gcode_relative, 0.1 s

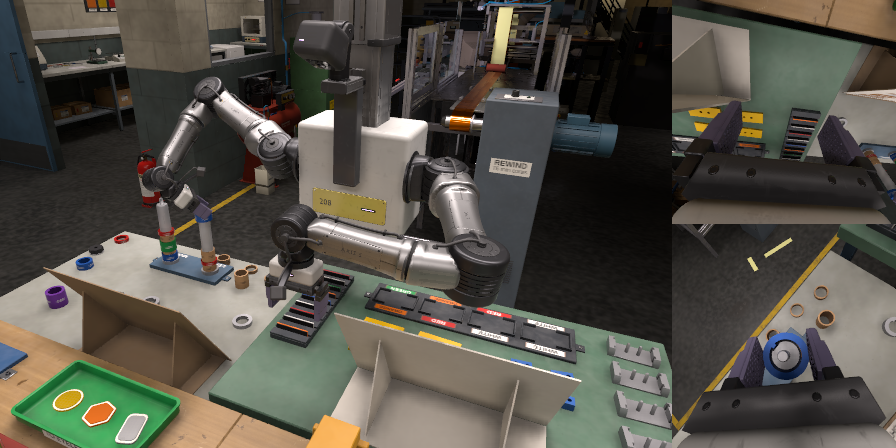R 56 -516 248, -54 46 -71, 65 76 -1, 52. L 446 44 309, 0 0 -100, 0 -100 0, 94. Base. Camera 1111 425 865, -82 -37 -44, -42 91 2

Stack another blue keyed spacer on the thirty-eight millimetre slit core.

T1 G91 G1 X0.4 Y-0.1 Z-1.0 A0.2 B0.3 C0.0 S49.8
